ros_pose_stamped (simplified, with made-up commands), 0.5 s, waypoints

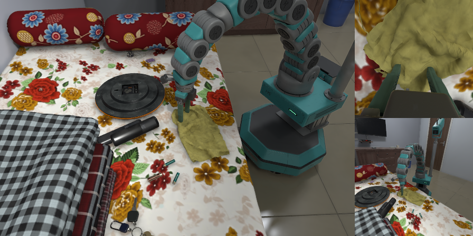R 630 -34 14, 0 -1 -100, 83 55 -1, 47. Camera 1035 642 771, -34 -62 -70, -87 49 -1
pose: {position: {x: 0.6304, y: -0.0339, z: 0.0138}, orientation: {x: 0.474, y: 0.880, z: -0.006, w: 0.003}}
gripper: {position: 0.0475}

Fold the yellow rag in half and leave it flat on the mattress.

pose: {position: {x: 0.6155, y: -0.0097, z: 0.0083}, orientation: {x: 0.336, y: 0.942, z: -0.008, w: -0.001}}
